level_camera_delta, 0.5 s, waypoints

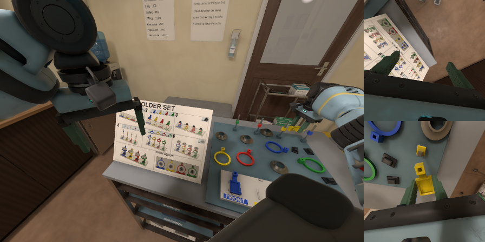R 615 412 504, 0 100 1, -15 -1 99, 35. L -154 197 206, 0 100 0, -89 0 -45, 110. Base. Camera 1358, 0 59 81, 100 0 0

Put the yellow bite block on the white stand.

R500429500500500500490 L500500500 B500500500
